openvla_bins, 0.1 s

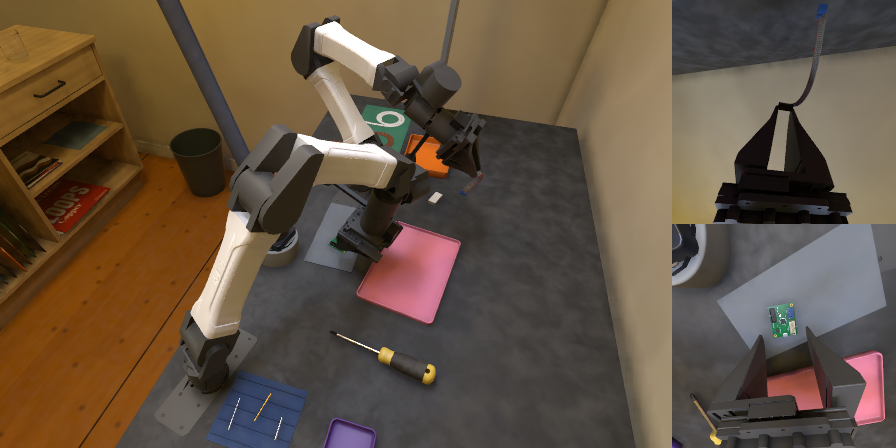R 23 30 914, -19 58 79, 55 -61 58, 55. L 292 -114 880, 79 61 6, 54 -74 40, 16. Camera 705, 0 -71 -71

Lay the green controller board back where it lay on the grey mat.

126 126 126 121 135 122 187 128 128 128 128 128 128 42
